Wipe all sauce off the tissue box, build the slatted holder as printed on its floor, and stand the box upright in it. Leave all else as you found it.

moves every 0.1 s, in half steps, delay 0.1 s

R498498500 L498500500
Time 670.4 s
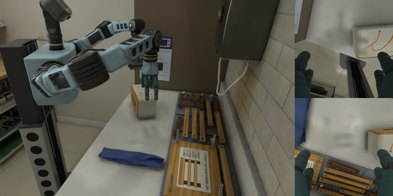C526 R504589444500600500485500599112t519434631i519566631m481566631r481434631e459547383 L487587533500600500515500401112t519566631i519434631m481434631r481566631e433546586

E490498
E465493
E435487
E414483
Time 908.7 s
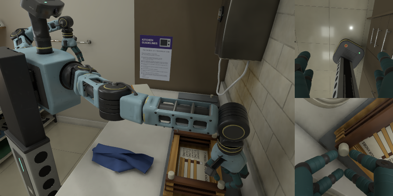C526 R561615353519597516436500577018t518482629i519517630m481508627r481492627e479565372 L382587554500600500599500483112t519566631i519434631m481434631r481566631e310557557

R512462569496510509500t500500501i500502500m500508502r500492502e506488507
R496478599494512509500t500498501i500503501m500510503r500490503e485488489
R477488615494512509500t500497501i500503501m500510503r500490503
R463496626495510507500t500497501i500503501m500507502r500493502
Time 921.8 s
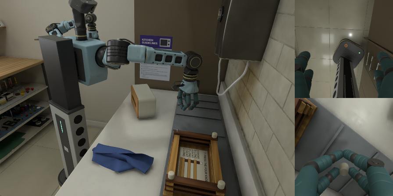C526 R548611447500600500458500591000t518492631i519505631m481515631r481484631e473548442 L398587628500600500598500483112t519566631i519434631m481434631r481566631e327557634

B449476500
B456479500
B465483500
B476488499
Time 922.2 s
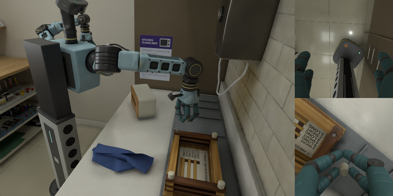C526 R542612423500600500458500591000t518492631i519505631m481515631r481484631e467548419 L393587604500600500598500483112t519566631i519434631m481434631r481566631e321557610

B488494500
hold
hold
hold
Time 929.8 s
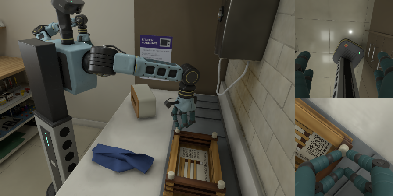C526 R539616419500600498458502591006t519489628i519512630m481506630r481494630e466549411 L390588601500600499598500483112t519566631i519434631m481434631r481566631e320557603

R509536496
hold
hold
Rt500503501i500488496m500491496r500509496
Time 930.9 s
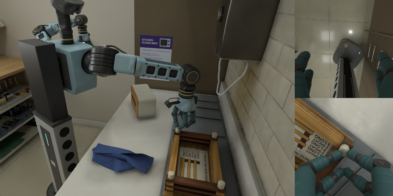C526 R539616419499600498458501591006t519490628i519512630m481506630r481495630e466549411 L391588601500600499598500483112t519566631i519434631m481434631r481566631e320557603

R496494499t500504498i500491497m500492496r500508496
Rt500500499i500502500m500501500r500500499
Rt500497499i500506500m500502500r500498500
Rt500495500i500507500m500504500r500496500
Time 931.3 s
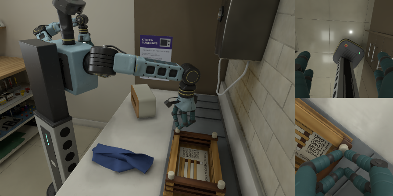C526 R539616419500600499458501591002t519490628i519509629m481506630r481494630e464548411 L392587600500600500598500483112t519566631i519434631m481434631r481566631e320557603

R496498501t500492501i500510501m500512500r500488500
Rt500494501m500512500r500488500
Rt500495502i500505501m500510500r500490501
Rt500497502
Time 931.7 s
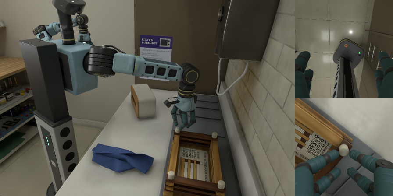C526 R539615419500600500458500591019t519483629i519518630m481516631r481485630e464548411 L392587600500600500598500483112t519566631i519434631m481434631r481566631e320557603

R498498500
R498494500
Rt500499500r500499500
hold
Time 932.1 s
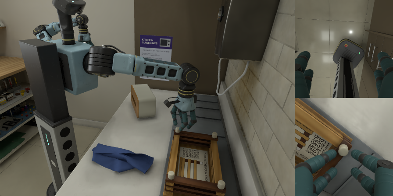C526 R539615419500600500458500591024t519480631i519520631m481521631r481480631e464548411 L392587600500600500598500483112t519566631i519434631m481434631r481566631e320557603

hold
R500498500
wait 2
R498502498
R498506498t500505500i500496500m500496500r500505500
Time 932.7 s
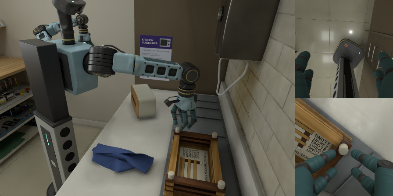C526 R539615419500600500458500591025t519479631i519520631m481521631r481479631e464548411 L392587600500600500598500483112t519566631i519434631m481434631r481566631e320557603

hold
Rt500505500r500505500
Rt500505500i500496500m500496500r500505500
Rt500505500i500496500m500496500r500505500
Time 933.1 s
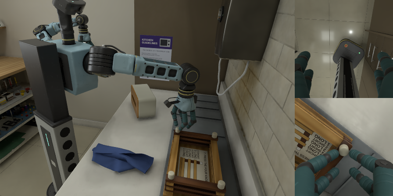C526 R539615419500600500458500591016t519484631i519516631m481517631r481484631e464548411 L392587600500600500598500483112t519566631i519434631m481434631r481566631e320557603

Rt500505500m500496500r500505500
Rt499500500i500496500m500496500r500505500
Rt500499500i500496501m500496501r500505500
Rm500496501r500505500
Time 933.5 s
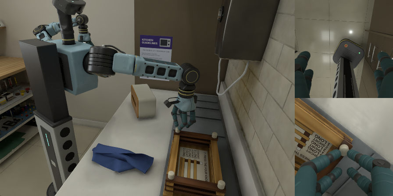C526 R539615418500600500458500591009t518487631i519513631m481512631r481490631e464548411 L392587600500600500598500483112t519566631i519434631m481434631r481566631e320557603

Ri500495500m500496500r500505500
Ri500494500m500494500r500504500
Ri500493499m500494500
Rt500507498i500488495m500490496r500510496
Rt500521490i500470481m500472482r500529481
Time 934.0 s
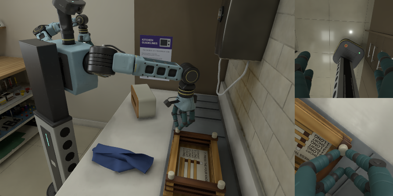C526 R539615419500600500458500591007t519486631i519510632m481508632r481494632e464548411 L392587600500600500598500483112t519566631i519434631m481434631r481566631e320557603

Rt500531481i500458464m500459464r500542463
Rt500532478i500456458m500457458r500544457
hold
hold
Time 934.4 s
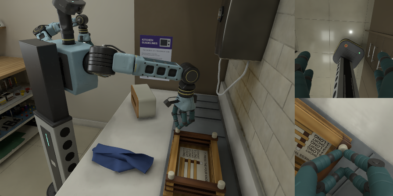C526 R539615419500600500458500591001t519490630i519507631m481505631r481496631e464548411 L392587600500600500598500483112t519566631i519434631m481434631r481566631e320557603

R499504496
R503514495e503512497
R505524495
R509534494
R511544494
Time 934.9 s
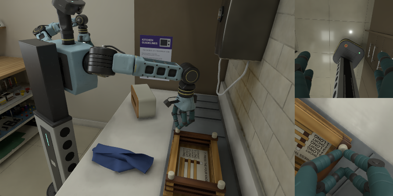C526 R539615419500600500458500591001t519490630i519507631m481505631r481496631e464549411 L391588601500600499598500483112t519566631i519434631m481434631r481566631e320557603

hold
R513544493
hold
hold
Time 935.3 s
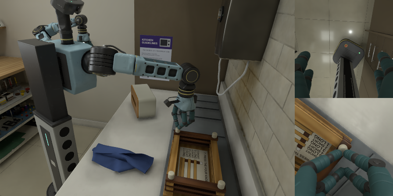C526 R539615419499600499458501591001t519490630i519507630m481505631r481496631e466549411 L390588601500600499598499483112t519566631i519434631m481434631r481566631e320557603

R511508494500500502500
L511498494
hold
hold
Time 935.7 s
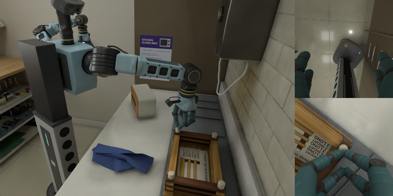C526 R539616419496600499458500591001t519490630i519508631m481505631r481496631e467549411 L391588600500600500598500483112t519566631i519434631m481434631r481566631e320557603

hold
R507508494
R505506497
R503506497m500459459r500542458
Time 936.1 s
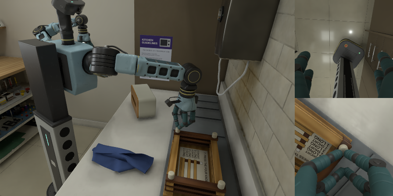C526 R539615419497600499459499591001t519490630i519508631m481505631r481496631e467549411 L391588601500600499598500483112t519566631i519434631m481434631r481566631e320557603

R503504497m500461459r500540458
R502502498r500540457 L503498497
R500502500
R500500500m500462460r500538459
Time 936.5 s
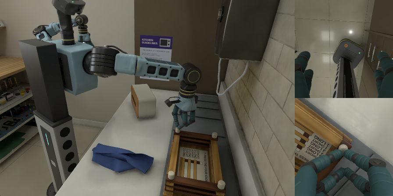C526 R539615419497600499458500591001t519490630i519508631m481506630r481497630e466549411 L391588600500600500598500483112t519566631i519434631m481434631r481566631e320557603

Rm500461460
R500496500i500456459m500460461r500539460
R500494500500500498500t499529481i500458464m500462466r500537465
Rt499515491i500474483m500478485r500520485
Rt499496499i500502497m500505499r500493499
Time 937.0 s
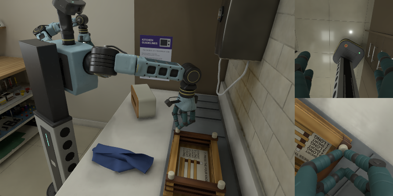C526 R539615419498600499458500591001t519490630i519508631m481506629r481497629e465549411 L392587600500600500598500483112t519566631i519434631m481434631r481566631e320557603

Rt500488501i500515500m500518502r500480502
Rt500486502i500517501
Rt500490502i500514502m500513502
Rt500497501i500506501r500494501
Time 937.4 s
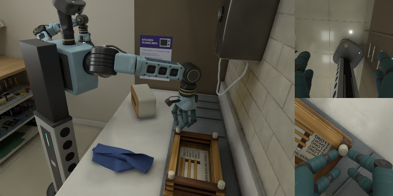C526 R539615419498600499458500591020t519480630i519517630m481518630r481483630e465548411 L392587600500600500598500483112t519566631i519434631m481434631r481566631e320557603

Rm500501500r500498500
R498500498501500496500
R496496499505500487500
R493492497510498478500
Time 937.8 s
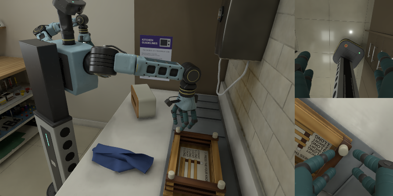C526 R539615419499600499458500591029t519477631i519523631m481523631r481477631e465548411 L392587600500600500598500483112t519566631i519434631m481434631r481566631e320557603

R493490497514498468500
R491492496516498468500e429558474
R491498496516498470500e436628467
R495506497511500477500e457664470
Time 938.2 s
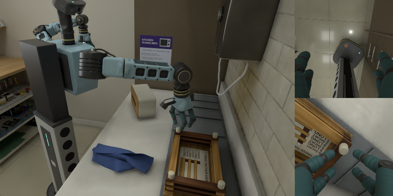C526 R539613419515599506457501591029t519477631i519523631m481523631r481477631e456551409 L392587600500600500598500483112t519566631i519434631m481434631r481566631e320557603

R498518498507500484500e479644486
R500522500e495592497
hold
R500508502500500500500
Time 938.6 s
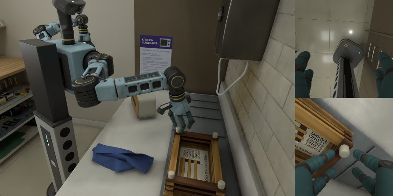C526 R539616418524597511457501590029t519477631i519523631m481523631r481477631e450573405 L392587600500600500598500483112t519566631i519434631m481434631r481566631e320557603

hold
Rt500506499i500490500m500490500r500510500
hold
Rt500506500i500495500m500496500r500505500
